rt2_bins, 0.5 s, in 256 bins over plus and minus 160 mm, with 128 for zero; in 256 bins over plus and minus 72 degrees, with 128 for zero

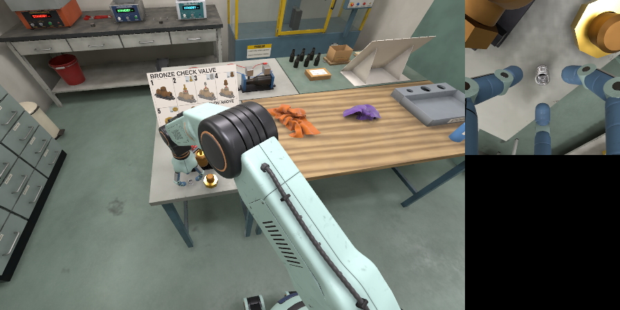R 505 330 849, -1 -1 -100, -95 -30 1, 47, tips 0 -32 147, 27 15 146, -27 16 146. Camera 48 202 1534, 63 -7 -77, -11 -99 0

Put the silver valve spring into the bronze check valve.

0 129 127 115 128 128 128 214 128 139 128 120 124 129 136 123 129
